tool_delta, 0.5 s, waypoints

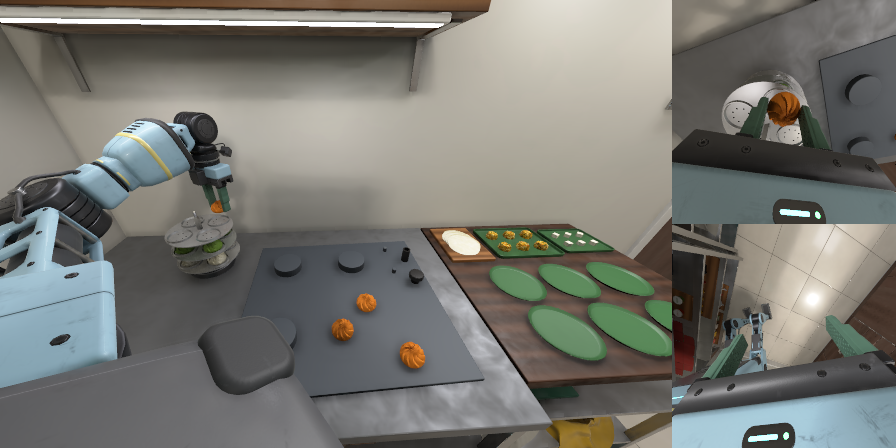R 399 160 -253, 0 100 0, 66 0 -75, 110. L -337 293 581, 0 100 0, 90 0 -44, 43. Base. Head 49 32. Camera 1313, 0 52 85, 100 0 0

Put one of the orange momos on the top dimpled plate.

R500500501500500500500 L485496530500499500511 B500500500
